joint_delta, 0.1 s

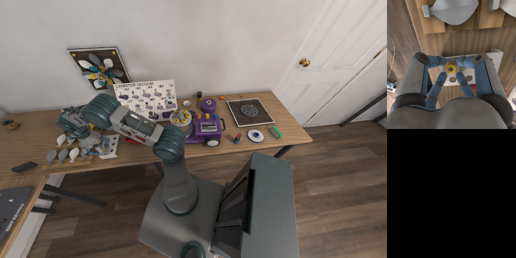R joints 54 -61 53 71 0 57 119, 642 -70 65, 0 0 -100, -36 -93 0, 39, tips 0 -29 157, 29 0 158, 0 29 158, -29 0 158. Torso joints 572. Base. Head -69 52. Camera -33 93 777, 22 -57 -79, -93 -36 0

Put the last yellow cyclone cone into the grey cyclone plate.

R500499504503500492500501t500500501i500500500m500500500r500500500 B500500500
